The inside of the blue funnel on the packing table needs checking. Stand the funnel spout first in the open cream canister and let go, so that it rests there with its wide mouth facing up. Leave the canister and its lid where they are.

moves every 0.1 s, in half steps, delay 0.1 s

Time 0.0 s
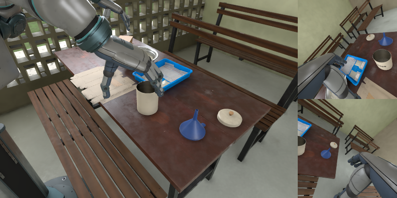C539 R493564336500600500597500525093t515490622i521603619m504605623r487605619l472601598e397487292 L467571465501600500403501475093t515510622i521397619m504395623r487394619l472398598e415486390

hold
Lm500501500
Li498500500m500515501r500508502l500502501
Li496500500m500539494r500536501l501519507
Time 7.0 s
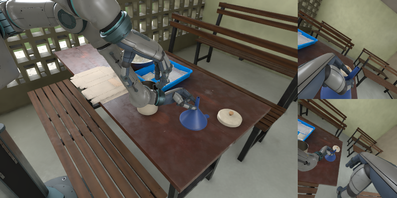C539 R501565350500600500595500531064t515508622i521583623m504590623r488586620l472588605e406491300 L550617390584531455453500412001t515470622i516442621m507467572r492471566l483470559e451534390

R526508549500494500500i500499500m500499500 L470440495500534500500
R526508549500494498500t500507500i500496501m500499500 L464444494500536500500
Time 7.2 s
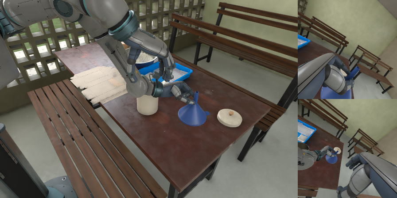C539 R504566356499600500595501532063t515508622i521585623m504586623r488586619l472587605e409494304 L547611390577531445442500419001t515470622i516442621m507467572r492471566l483470559e449527392

R526510549500494498500t500503500i500498500m500499500 L459448491500536500500
R526510551500494500500t500500499i500501500 L453456488500536500500
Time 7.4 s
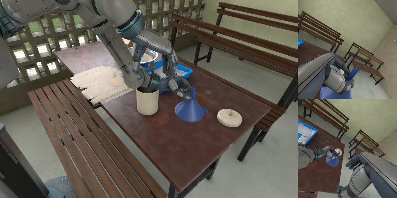C539 R507567361500600500594500535060t515510622i521584623m504586623r488586619l472586605e413496307 L543605389570531435432500427001t515470622i516442621m507467572r492471566l483470559e448520395

R526512549500494500500t500498500 L449464488500536500500
R527516547500494498500t500498500i500504499 L445470487498536500500e487466520
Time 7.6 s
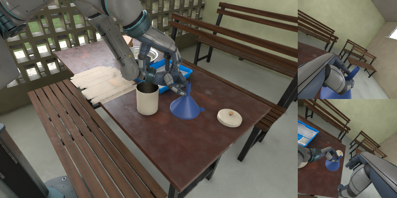C539 R509568367499600500593501537057t515512622i521583624m504585623r488586619l472586605e416500311 L537600387561531427423500436001t515470622i516442621m507467572r492471566l483470559e446515398

R525520547500494498500 L442476484498536500500e487474516
R523522542500494500500i500501500 L444482483500536500500e491482519
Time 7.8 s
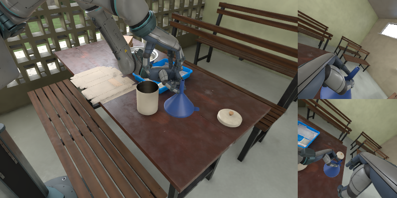C539 R512569372500600500592500539059t515510622i521585623m504585623r488586619l472586605e419504314 L531596385550531420415500447001t515470622i516442621m507467572r492471566l483470559e444511400

R519526535500494500500i500499500 L450490484500536500500e497490520
R514526525500496498500 L459494489498532498500
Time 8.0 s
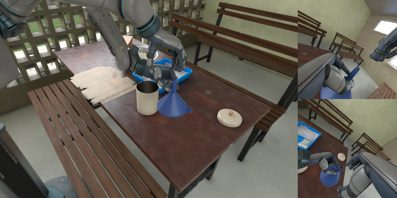C539 R515572377499600500591501541061t515510622i521587623m504585623r488586619l472586605e422509318 L524594383539531414409499458001t515470622i516442621m507467572r492471566l483470559e443508402

R508524513500498498500 L471498493498524498500
R503516505 L483500495500516500500
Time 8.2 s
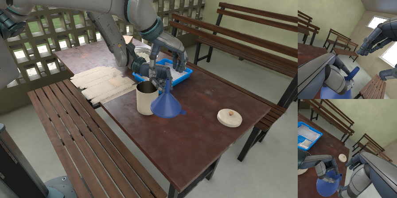C539 R516575380500600500590500543060t515510622i521585623m504585623r488586619l472586605e424512320 L519594382529531409405500469001t515470622i516442621m507467572r492471566l483470559e443507404

R500508500500498500500
hold
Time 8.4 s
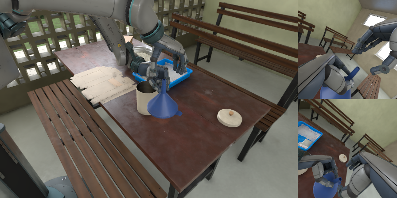C539 R517577380500600500590500543060t515510622i521585623m504585623r488586619l472586605e424513321 L517594381523531408403499475001t515470622i516442621m507467572r492471566l483470559e443507405

L500500498
hold
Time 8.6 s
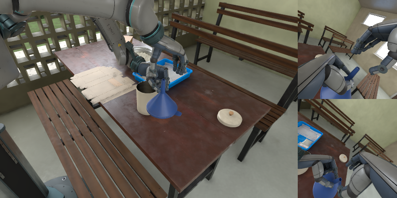C539 R517577380500600500590500544060t515510622i521585623m504585623r488586619l472586605e424513321 L517594381523531408403500476001t515470622i516442621m507467572r492471566l483470559e443507405

hold
R500500500t500501500i500498500m500499500r500499500l500499500
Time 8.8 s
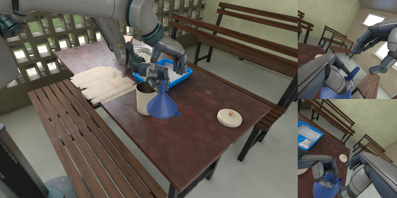C539 R517577380500600500590500544060t515510622i521585623m504585623r488586619l472586605e424513321 L516594381523531408403500476001t515470622i516442621m507467572r492471566l483470559e443507405

R494510497t500512500i500488500m500488500r500488500l500489502
R490522496i500487500l500490502
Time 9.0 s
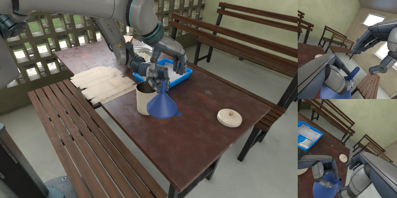C539 R517577380500600500590500544060t515510622i521585623m504585623r488586619l472586605e424513321 L516594381523531408403500476001t515470622i516442621m507467572r492471566l483470559e443507405

R490534496502500498500i500488500m500488500r500488500l500493502
R494542499t500505500i500487500m500488500r500488500l500489501
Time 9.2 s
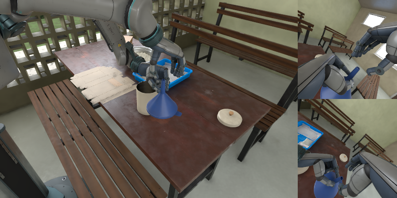C539 R516579380500600500590500544043t515518622i521576623m504576623r488577620l472578607e424513320 L517594381523531408403500476001t515470622i516442621m507467572r492471566l483470559e443507405

R498538500i500488499m500488500r500488500l500483501e507512495
R498528500t500503500i500488499m500488500r500487500l500486500
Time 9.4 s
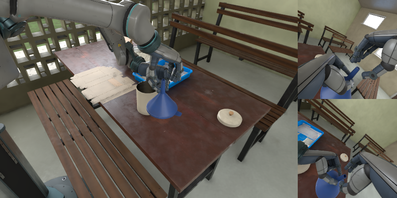C539 R515583379501600501590499544033t515522622i521570623m504570623r488571620l472575608e424513320 L516594381523531408403500476001t515470622i516442621m507467572r492471566l483470559e443507405

R500514500t500510500i500495499m500495500r500494500l501491500
Rt500512500m500496500r500495500
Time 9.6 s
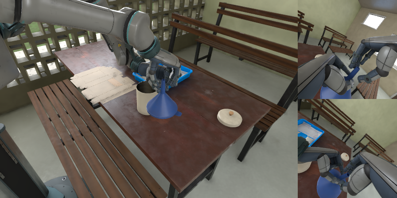C539 R515587380500600501590499544024t515523622i521561622m504562623r488563620l472563608e425514319 L517594381523531408403500476001t515470622i516442621m507467572r492471566l483470559e443507405

Rt500512500i500498500m500498500
Rt500503498i500497499m500497499
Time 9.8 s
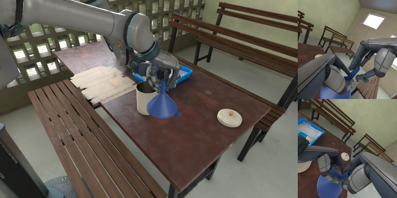C539 R515587380501600501590499544015t515530622i521560622m504560623r488560620l472560608e425514320 L517594381523531408403500476001t515470622i516442621m507467572r492471566l483470559e443507405

Rt501506497i500493498m500495499r500493500l500494499
Rt501508496i499493498
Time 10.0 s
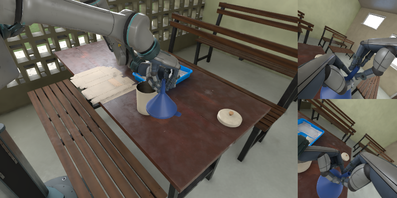C539 R515587380501600501590499544011t515533623i521559622m504558623r488558620l473560608e425514320 L517594381523531408403500476001t515470622i516442621m507467572r492471566l483470559e443507405

Rt501509496 Lt501494498i501505499
Rt501509497 L500500502t500498500i500502500r500500499
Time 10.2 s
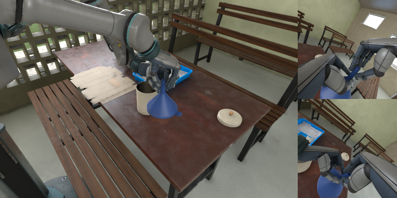C539 R515587380501600501590499544009t515533621i521557622m504557623r487554620l472555607e425514320 L517594381523531408403500476001t515470622i516442621m507467572r492471566l483470559e443507405

Rm500496498l500499500 L499498504t500501500i500499500r500500499l500500499
R500500498i500493498 L499498508498500500500t500503500i500497500r499500500l499500500
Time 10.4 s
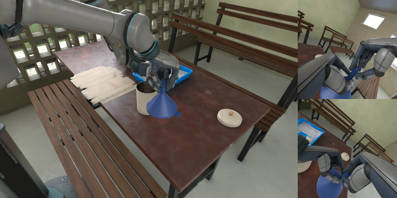C539 R515587380501600501590499544009t515533621i521558622m504557623r488552620l472554607e425514320 L517594381523531408403500476001t515470622i516441622m507467572r492471566l483470559e443507405

R501500496502500500500t501509497r500499500 L498498510t500505499i500495500r499500500l500500501
R503500492508502503500l500499500 L498496514496502497500t500519499i499479501m500499507r500500504l500500506
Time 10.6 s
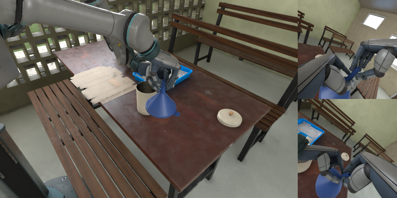C539 R515587379501600501590499544009t515533621i521558622m504556623r488552620l472554607e425514319 L516593382523531408403500476003t515472622i516440622m507467572r492471566l483470558e443507405

R504500488513506506500t500510497 L497496516494502497500t500527500i499467499m500498507r500500506l500499505
R506500487520508511500 L497496516492502499500t500530501i499464497m500498510r500500506l501500506
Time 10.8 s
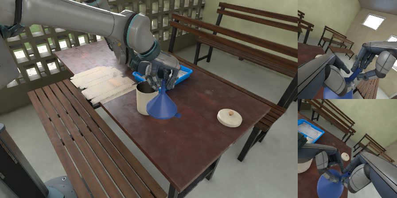C539 R515587379500600503590499543008t515533621i521557622m504556623r488551620l472553607e425515318 L516593383522529407403500477012t515477622i516434622m507467573r492471568l482470560e443507407

R504500488528510515500 L495496517494502499500t500523500i500475496m500498507r500499503l500498507
R504502487532512517500 L495498517494502499500m500498507r500499503
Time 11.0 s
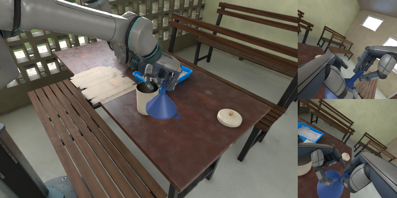C539 R515587378496599510591499540008t515534621i521557622m503556623r488551620l472553607e426516315 L516592385522527406403500477044t515497623i515410622m507466579r492471572l482469563e444508409

R504502487532512517500 L497498518494500499500r500499503l500498505
R506502487530510515500 L497496518494500499500r499499503
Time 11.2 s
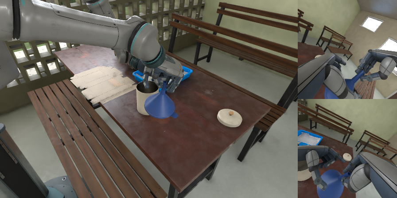C539 R516587377490597522593501536008t515534621i521557622m503556623r488551620l472553607e428519310 L515592387521525405402500478062t515508622i515398619m507464584r492470574l482469567e444508411

R504502487532510517500 L497496520492502499500i500499500
R504502487532512517500 L497498520492502499500r499499501l500500502
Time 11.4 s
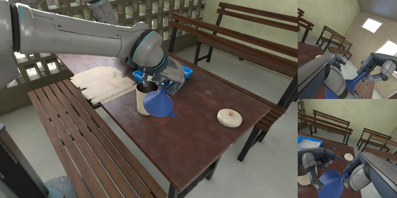C539 R516587376486593534594502533008t515534621i521557622m503556623r488551620l472553607e429522306 L515592389522523405403500478065t515510622i515397619m507464586r492470577l482468569e444509412

R504502487532512517500 L497498518494502499500
R504502487532510515500 L499496518494502499500
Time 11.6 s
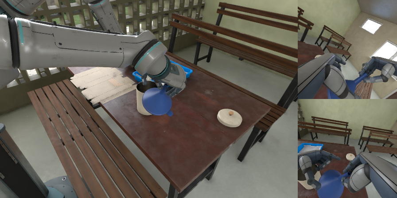C539 R516587375482587545596505529008t515534621i521557622m503556623r488551620l472553607e430525301 L514591391521520404402500479065t515510622i515397619m507464586r491469578l482468570e445510415

R504502487530510515500 L499498518494500499500
R504504488530512517500 L497498518494500499500
